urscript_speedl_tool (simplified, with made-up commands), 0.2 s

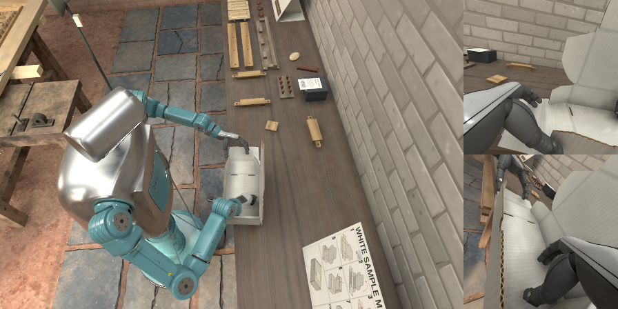R -22 1202 515, 0 100 1, 73 -1 68, 60, tips 15 9 124, 21 83 125, 4 86 125. L -45 1181 770, 27 64 -72, -93 0 -36, 85, tips 15 4 125, 21 -96 125, 4 -96 125. Base. Camera 2058, -5 83 55, 100 6 0

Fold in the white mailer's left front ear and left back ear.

right: speedl(in_tool([0.000, 0.000, 0.000, 0.00, 0.00, 0.00]), a=5)
right: rq_move(84)
right: set_thumb([0.000, 0.000, 0.000])
right: set_index([0.000, 0.000, 0.000])
right: set_middle([0.000, 0.002, 0.005])
left: speedl(in_tool([0.026, -0.057, 0.035, 0.04, 0.01, -0.02]), a=5)
left: rq_move(31)
left: set_thumb([0.000, 0.000, 0.000])
left: set_index([0.000, 0.000, 0.000])
left: set_middle([0.000, 0.000, 0.000])
set_base([0.000, 0.000, 0.00])
